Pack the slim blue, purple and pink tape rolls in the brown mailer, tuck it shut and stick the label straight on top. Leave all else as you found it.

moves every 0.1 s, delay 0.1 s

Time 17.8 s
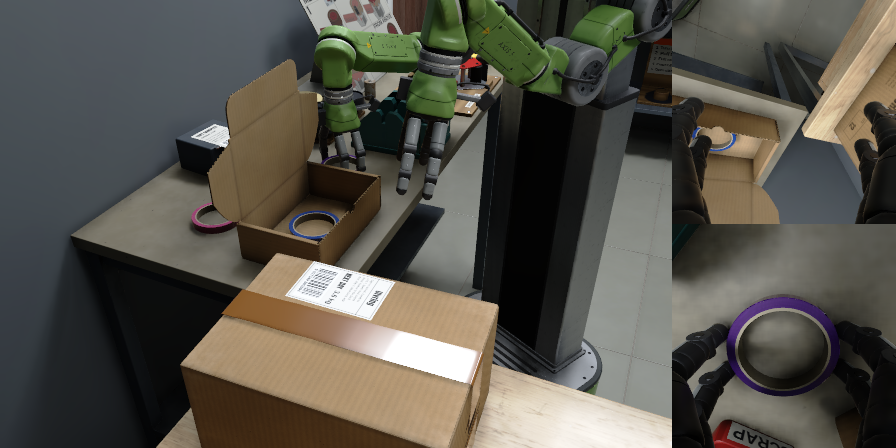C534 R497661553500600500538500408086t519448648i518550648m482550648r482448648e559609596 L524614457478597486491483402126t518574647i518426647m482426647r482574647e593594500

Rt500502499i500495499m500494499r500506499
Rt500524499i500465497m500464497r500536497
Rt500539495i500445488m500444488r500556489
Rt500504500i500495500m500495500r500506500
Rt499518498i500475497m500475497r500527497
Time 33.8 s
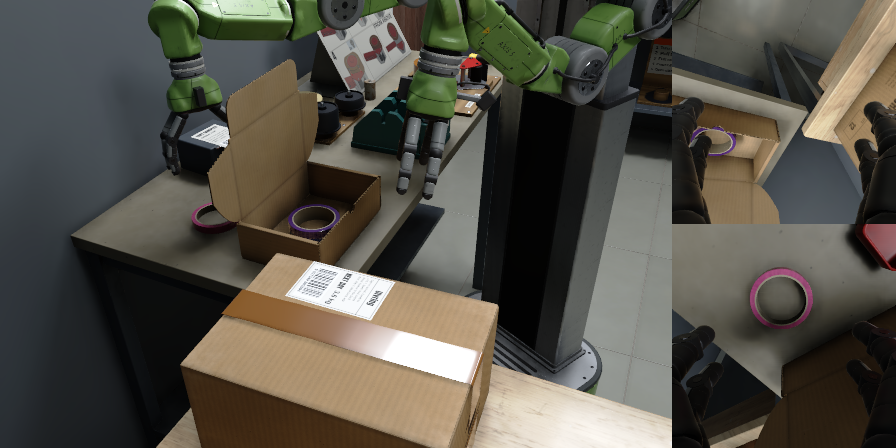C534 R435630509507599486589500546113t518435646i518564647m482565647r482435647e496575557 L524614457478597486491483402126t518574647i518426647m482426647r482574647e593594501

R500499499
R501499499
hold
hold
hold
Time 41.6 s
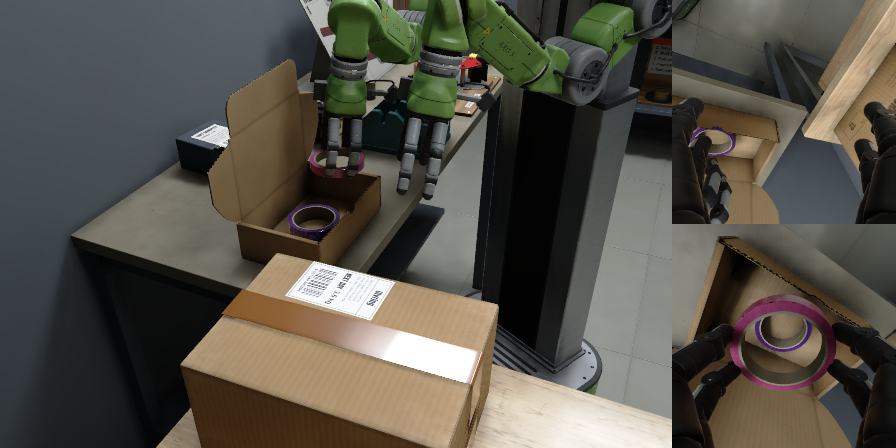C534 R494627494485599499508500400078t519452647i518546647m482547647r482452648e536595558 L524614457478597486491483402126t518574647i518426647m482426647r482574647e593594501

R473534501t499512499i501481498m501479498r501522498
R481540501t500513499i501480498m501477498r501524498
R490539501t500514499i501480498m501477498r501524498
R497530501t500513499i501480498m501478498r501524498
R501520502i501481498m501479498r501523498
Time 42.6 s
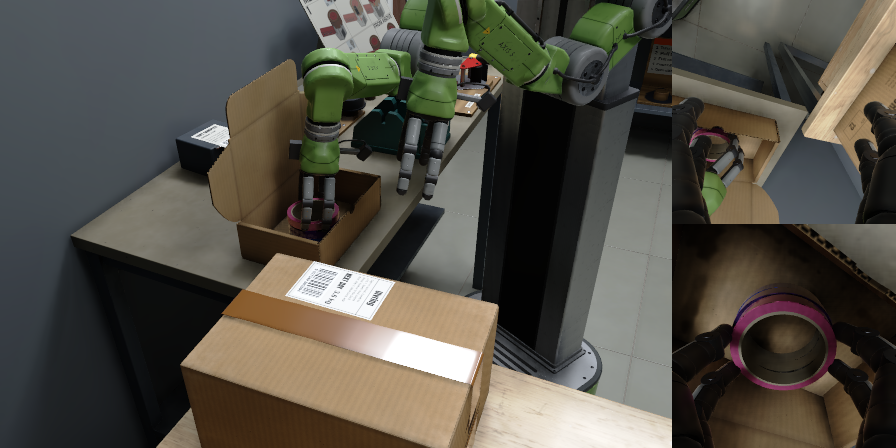C534 R483652493485599499508500400080t519452647i518547647m482548647r482451648e533604558 L524614457478597486491483402126t518574647i518426647m482426647r482574647e593594501

Rt500499500i500502500m500502500r500499500
Rt500498500i500502500m500502500r500499500
Rt500491500i500509500m500509500r500491500
Rt499490499i500511500m500511500r500489499
R501500501t500493499i500508499m500507499
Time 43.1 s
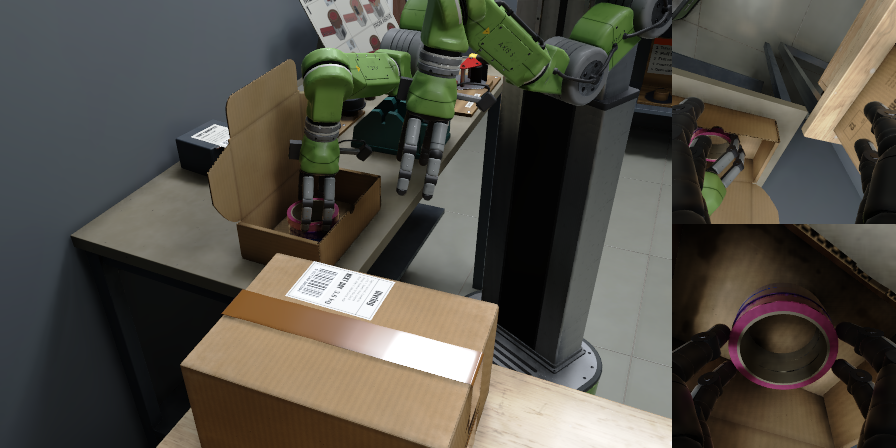C534 R483652493485599499508500400089t519447647i518552647m482552647r482447648e533604559 L524614457478597486491483402126t518574647i518426647m482426647r482574647e593594501

Rt500499499i500503499m500502499r500498499
Rt500501500r500502499
hold
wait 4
R500499502
hold
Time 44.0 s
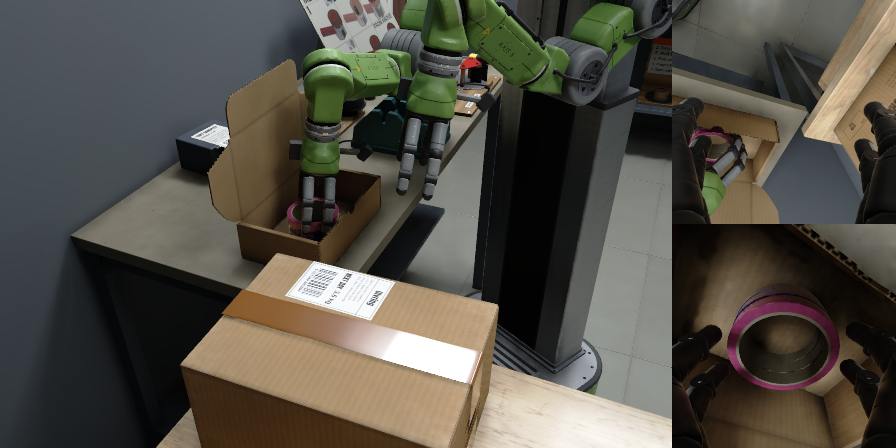C534 R483652493485599499508500400102t518441647i518559646m482559647r482441646e533604559 L524614457479597486491483402126t518574647i518426647m482426647r482574647e593594501

hold
hold
R501485501t500499500r500499500 L500499500500502500500t500497501i500504502m500504502r500496502
R501470501i500501500m500501500r500498500 L499499500500505500500t500490503i500514504m500514504r500486504
R501454501500498500500 L498499499501508499500t500496500i500504500m500504500r500496500
R502447503500495500500t500502500i500498500m500498500r500502500 L497499498501510499500t500492502i500513503m500513503r500487503
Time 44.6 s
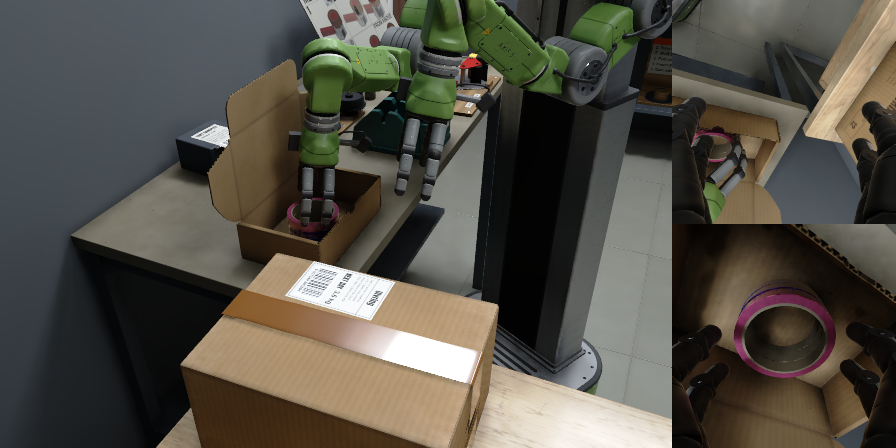C534 R483646494484599499508500400103t518441647i518559646m482559647r482441646e532602558 L524614456478597487488484402125t518571648i518430648m482430648r482570648e593594500

R507455507500485500500t500506501i500491501m500492501r500509501 L497499498501511499500t500503498i500495497m500495497r500505497
R512471511501475500500t500502500i500497500m500498500r500502500 L497499498501511499500t500499499i500499498m500499498r500501498
R514483513501469500500t500502500i500496500m500497500r500504500 L497498498501511499500t500500498i500497497m500497497r500503497
R514488513500467500500t500511500i500483500m500483500r500517500 L496499498501511499500t500496499i500501499m500501499r500499499
R514491513500465500500t500499500i500498500m500499500r500502500 L496499498501511499500t500495499i500503499m500503499r500497499
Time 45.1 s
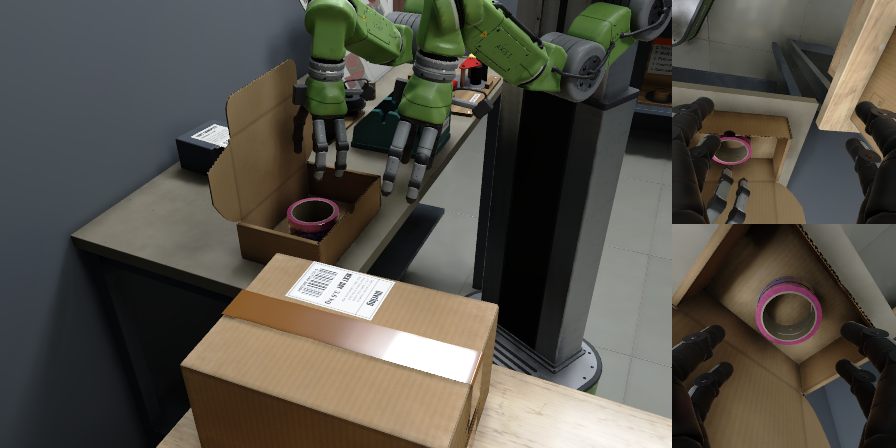C534 R487627497485599493539500408095t518444647i518555647m482555647r482445647e534596561 L522614455478597493469487406116t518566647i518434647m482434647r482566647e590591498

R513492512500465500500t500502500i500497500m500496500r500503500 L496499498501511498500t500495500i500504500m500504500r500496500
R513491512500465500500t500500499 L497499498501511498500i500504500m500504500r500496500
R513491512500464500500i500497500m500497500r500504500 L497498497501511499500t500495500i500505500m500505500r500495500
R514491512500464500500t500505500m500496500 L497499498501511499500t500493500i500505500m500505500r500495500
R514492512500464500500t500506500i500495500r500504500 L496499498501511499500t500491500i500507500m500507500r500493500
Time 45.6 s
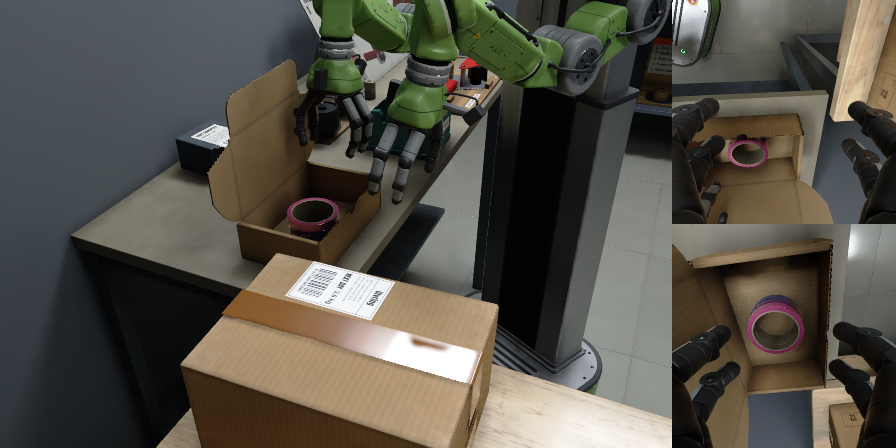C534 R493622503492599485587500451083t518449646i518548647m482548647r482451647e538594570 L519614453481598500450490414105t518560647i518439647m482439647r482561647e587587494

R514491513500465500500i500496500m500496500r500504500 L496498498501511499500
R513491513500466500500t500506500i500495500m500496500r500504500 L497498498501511499500t500494500i500507500m500507500r500493500
R513492512500467500500t500502500i500495500m500496500r500505500 L497499498501511499500t500495500
R513492511500468500500t500504500i500495500m500496500r500505500 L496499497501511499500t500495500i500505500m500505500r500495500
R511493510501474500500t500505500i500496500m500495500r500505500e503493503 L496499497501511499500t500495500i500505500m500505500r500495500
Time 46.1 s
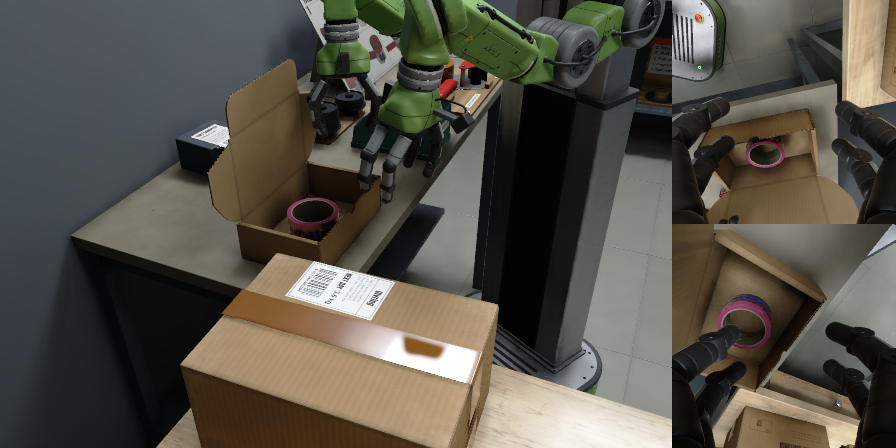C534 R500618510502598482599500512069t518457647i518542647m482543647r482458647e542588577 L517614452484598506433493426085t518549647i518448647m482448647r482552647e584583491

R509494507501482500500 L497499498501511499500t500494500i500505500m500505500r500495500
R505497504500490500500t500508499i500487498m500487498r500512498 L497499498501511499500t500495500i500505500m500505500r500495500
Rt500516497i500475494m500476494r500524494 L497499498501511499500t500494500i500505500m500505500r500495500
Rt500499500i500501500m500501500r500498500 L496498498501510499500i500505500m500505500r500495500
Rt500495501 L496498498501510499500t500496500i500507500m500507500r500493500
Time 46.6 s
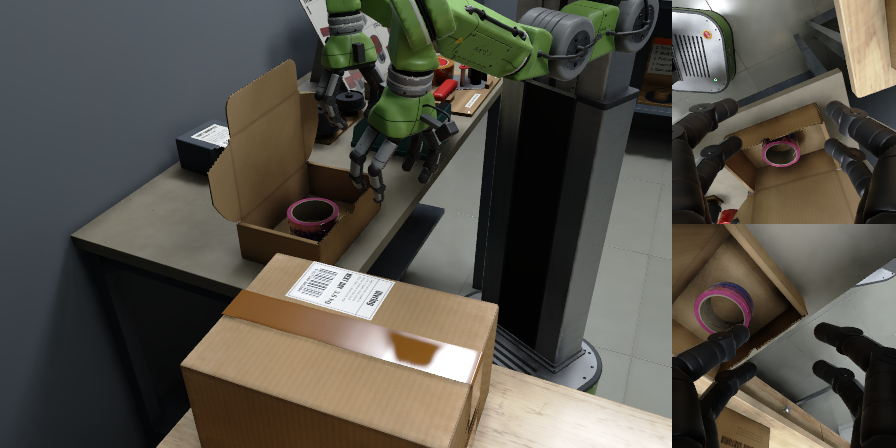C534 R504616513507598484592500540045t518467646i518528645m482529645r482471645e543586579 L515613450488599512419497441070t518541647i518455647m482455647r482545647e580578488

Ri500515503 L497499498501511499500t500496500i500505500m500505500r500495500
L497499498501511499500t500495500i500505500m500505500r500495500
Rr500498500 L497499498501508500500t500496500i500505500m500505500r500495500
L498499499500506500500i500505500m500505500r500495500
R501499501 L500499500t500496499i500506499m500506499r500494499
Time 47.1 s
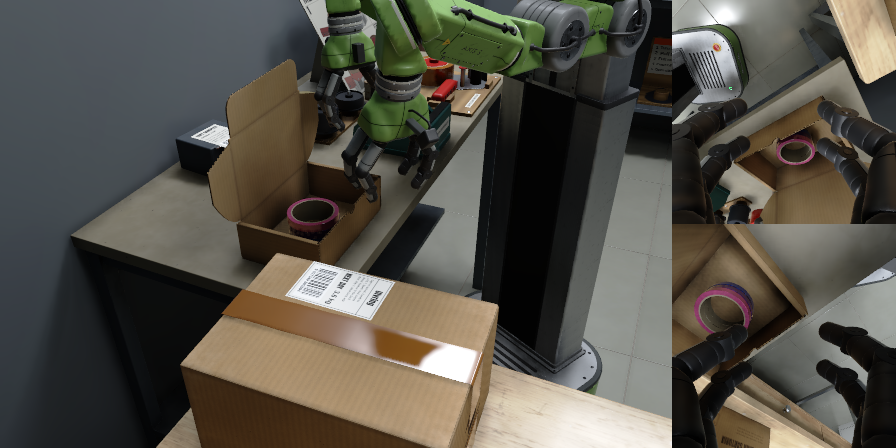C534 R504616513507598484592500540059t518463647i518537647m482537647r482462647e543586579 L513613449492598516410500457056t518534647i518462647m482462647r482538647e576573485

Lt500488498i500516497m500516497r500484497
L501499501500500500500t500501500i500501500m500501500r500499500
Lt500503501i500498501m500498501r500502501
hold
hold
